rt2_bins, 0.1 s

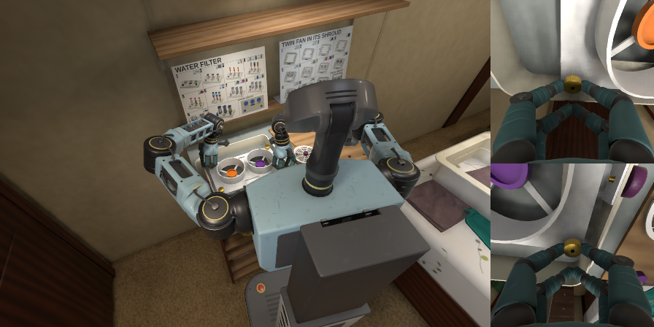R 409 -65 71, -22 -8 -97, 34 -94 0, 16, tips 19 -16 130, 19 17 131, -19 5 127, -19 -4 127. L 527 271 71, -7 29 -95, -97 -24 0, 17, tips 18 17 130, 19 -16 130, -19 -5 126, -19 5 126. Base. Camera -240 205 828, 69 -10 -72, -20 -98 -6

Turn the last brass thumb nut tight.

0 128 128 128 128 128 128 252 128 128 128 128 128 128 128 128 128 128 128 128 129 128 129 130 129 120 250 128 128 128 128 129 127 128 128 128 128 128 128 128 128 128
